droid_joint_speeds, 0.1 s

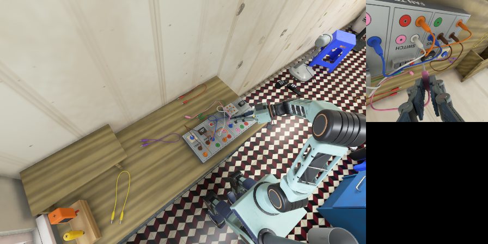R joints 23 19 -29 124 65 78 -116, 427 -105 165, 50 66 -56, -56 74 37, 11. Torso joints 309. Base. Camera 248 396 952, 36 -30 -88, -58 -81 4

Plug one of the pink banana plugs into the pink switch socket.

[0.23, 0.67, 0.05, 0.09, 0.32, 0.23, -0.97, 1.00, -0.003, 0.000, 0.000, 0.00]
